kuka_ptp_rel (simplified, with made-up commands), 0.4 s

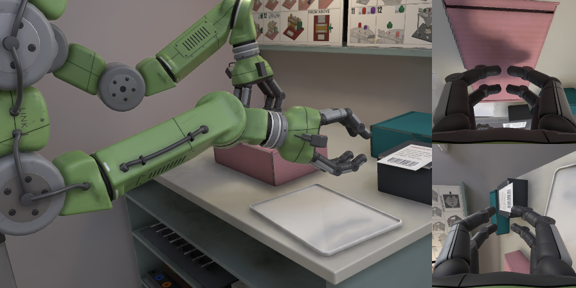R joints -2 -37 18 118 142 38 14, 494 -248 1001, 91 -23 -35, -37 -2 -93, 25, tips 18 -21 147, 18 20 147, -18 20 146, -18 -20 147. L joints -12 10 31 78 127 150 -46, 538 69 985, 6 -15 -99, 100 1 6, 8, tips 18 12 131, 18 -12 130, -18 -12 131, -18 12 131. Torso joints 799. Base. Camera -109 -805 1273, 49 82 -29, 84 -53 -12

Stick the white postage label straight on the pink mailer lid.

R: PTP_REL {A1 8.30, A2 5.26, A3 -2.82, A4 -2.33, A5 11.13, A6 -4.39, A7 -10.38}
R: GRIP(24.6)
L: PTP_REL {A1 9.02, A2 8.48, A3 3.53, A4 -20.54, A5 5.07, A6 7.31, A7 -9.68}
L: GRIP(8.1)
SET_torso({t1 2.5})
